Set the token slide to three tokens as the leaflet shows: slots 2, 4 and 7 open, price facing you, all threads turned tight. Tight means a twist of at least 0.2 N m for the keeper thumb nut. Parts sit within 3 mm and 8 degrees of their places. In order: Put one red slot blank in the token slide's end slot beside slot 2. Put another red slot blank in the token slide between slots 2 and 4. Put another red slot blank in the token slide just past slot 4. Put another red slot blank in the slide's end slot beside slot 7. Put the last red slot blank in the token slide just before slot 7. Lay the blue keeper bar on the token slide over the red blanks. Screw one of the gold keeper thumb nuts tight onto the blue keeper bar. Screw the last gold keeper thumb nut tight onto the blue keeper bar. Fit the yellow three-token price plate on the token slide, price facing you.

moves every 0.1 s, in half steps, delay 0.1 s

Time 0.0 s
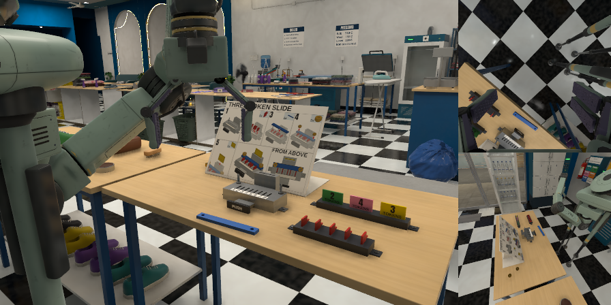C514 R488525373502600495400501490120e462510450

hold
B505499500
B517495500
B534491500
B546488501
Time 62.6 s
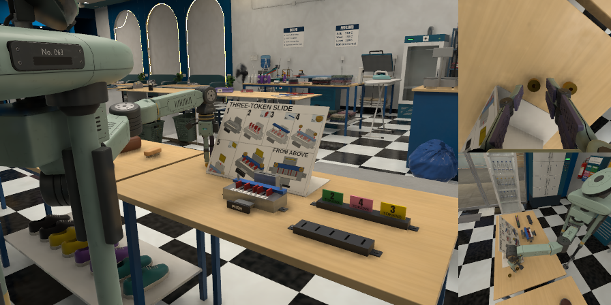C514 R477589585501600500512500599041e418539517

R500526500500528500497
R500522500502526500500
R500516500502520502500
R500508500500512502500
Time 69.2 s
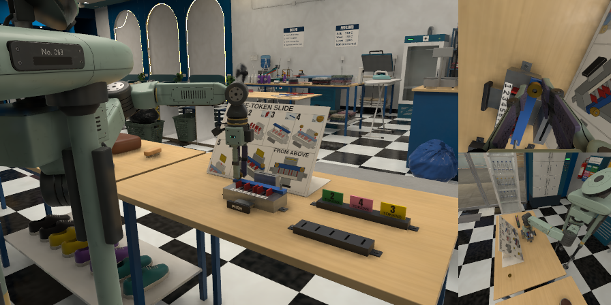C514 R505581509500600500537500593025e415523512

R500502500500592500500
R500502500500614500500
R500502500500614500500
R500502502500616500500
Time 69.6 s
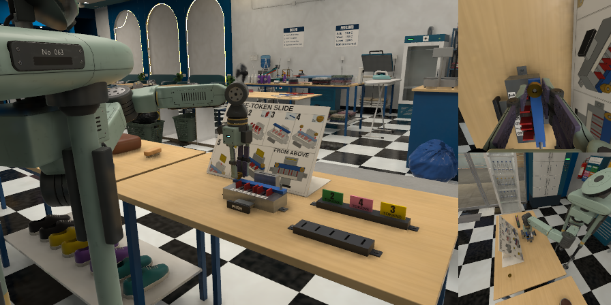C514 R505581509500600500577500563025e415527514

R500502502500614500500
R502502502500616500500e507532509
R502502502500618500500
R502502502500616500500
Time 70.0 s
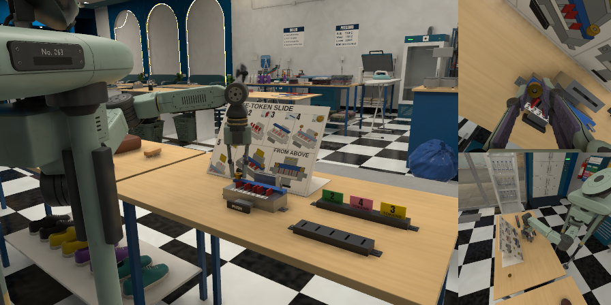C514 R505581509500600500599500486025e416533516

R502502502500614500500e504506502
R502502502500614500500e500498500
R502502502500616500500
R502502500500616500500e502500500
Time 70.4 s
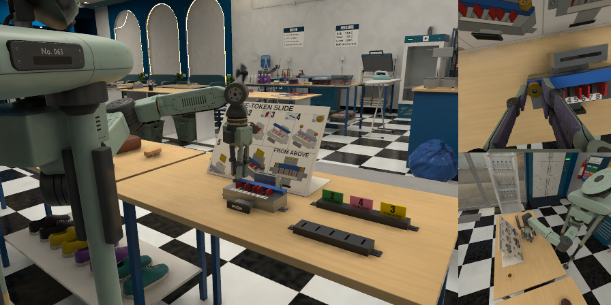C514 R505581510500600500557500418025e416536516

R504502500500616500500e500494498
R504502500500618500500
R504502500500618500500e502508502
R504502500500616500500e500492498
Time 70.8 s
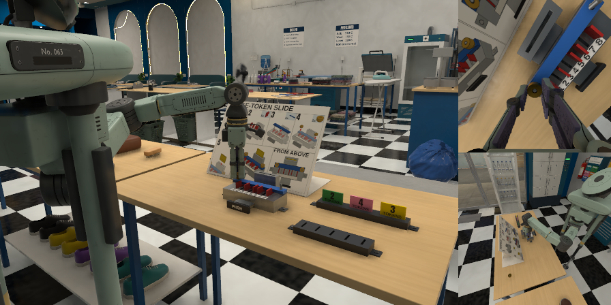C514 R505581510500600500479500402025e416536516

R504500498500614500500
R502500498498618500500
R502500498498614500500e502498500
R502500498498616500500e500492498
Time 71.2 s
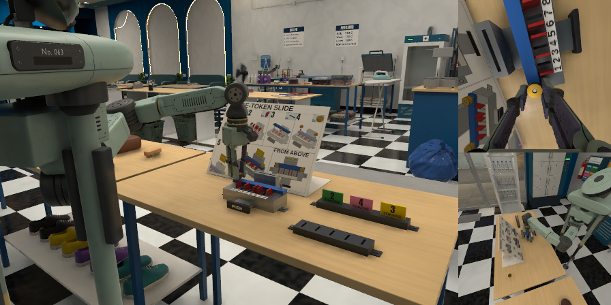C514 R505581510500600500414500449025e416537516

R502500498500616500500
R502500498500614500500e502500500
R502500498498616500500e500492498
R502500498500614500500
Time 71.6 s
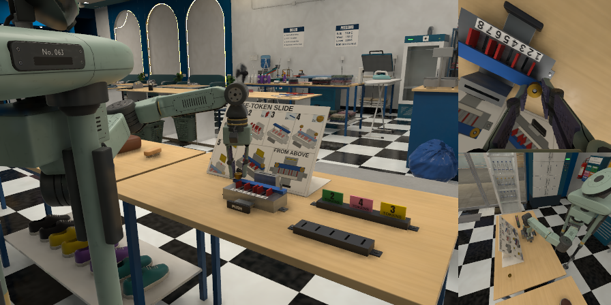C514 R505581510500600500404500529025e416536516

R500500498500614500500
R500500498500614500500
R500500498500608500500
R500500498500570500500
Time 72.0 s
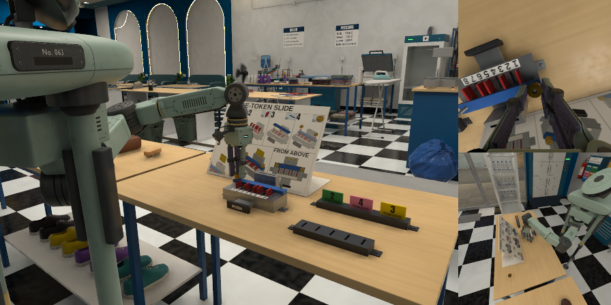C514 R505581510500600500456500590025e417539517

hold
hold
hold
R500500500500500502510
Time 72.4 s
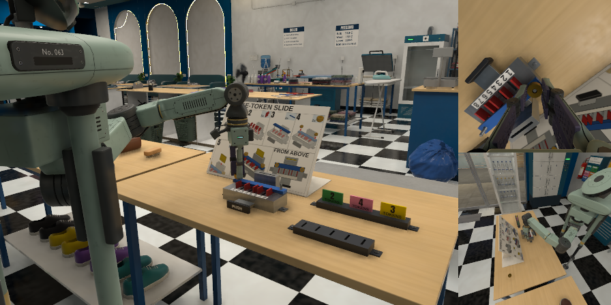C514 R505581510500600500486500599025e417540517

R500500500500500502507
R500500500
hold
R500500500500474500500
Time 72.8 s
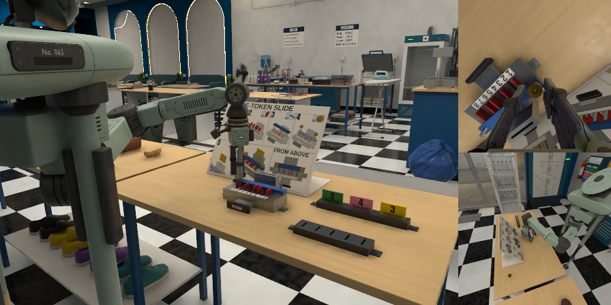C514 R505581509500600500486500599032e418540517

R500500500500432500500
R500500500500398500500
R500500500500388498500
R500500500500386500500
